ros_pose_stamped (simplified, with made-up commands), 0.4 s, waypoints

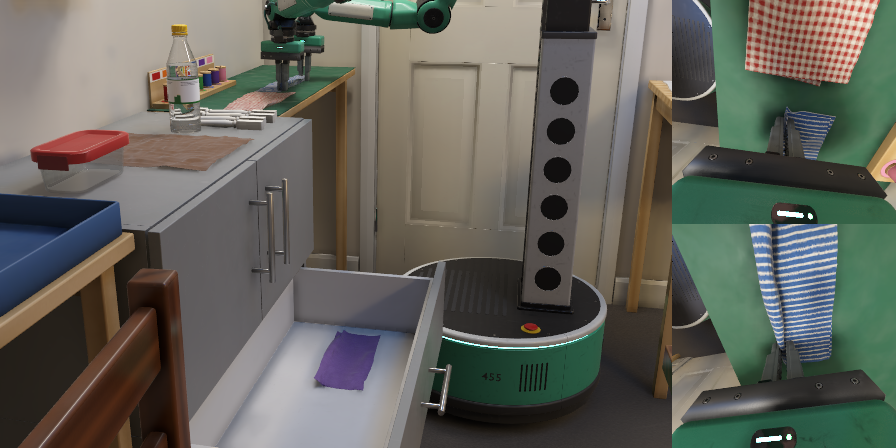R 608 -243 813, 3 0 -100, 100 0 3, 8. L 617 -48 813, 2 0 -100, 100 0 2, 3. Base. Camera 0 1989 1127, 21 -92 -32, -97 -22 0
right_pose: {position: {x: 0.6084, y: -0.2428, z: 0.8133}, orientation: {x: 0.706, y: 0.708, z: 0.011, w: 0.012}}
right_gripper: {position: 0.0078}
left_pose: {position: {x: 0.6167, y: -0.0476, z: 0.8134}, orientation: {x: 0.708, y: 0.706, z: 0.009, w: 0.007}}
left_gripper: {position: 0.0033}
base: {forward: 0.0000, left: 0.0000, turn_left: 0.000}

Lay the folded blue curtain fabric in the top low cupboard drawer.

right_pose: {position: {x: 0.6104, y: -0.2441, z: 0.8131}, orientation: {x: 0.706, y: 0.708, z: 0.012, w: 0.015}}
right_gripper: {position: 0.0044}
left_pose: {position: {x: 0.6184, y: -0.0469, z: 0.8132}, orientation: {x: 0.707, y: 0.707, z: 0.010, w: 0.007}}
left_gripper: {position: 0.0057}
base: {forward: 0.0002, left: -0.0001, turn_left: 0.000}
